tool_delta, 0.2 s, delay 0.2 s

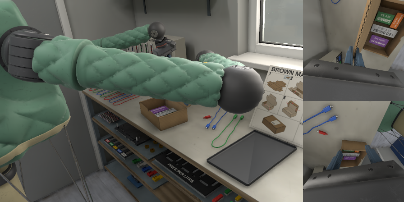R 115 531 1151, -33 92 22, -62 -4 -78, 70. L 46 441 1426, 24 96 12, -86 27 -42, 6. Base. Camera 699, -6 41 91, 99 13 0

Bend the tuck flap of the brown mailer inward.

R503474487506489531500 L500489515520500500503 B500500500
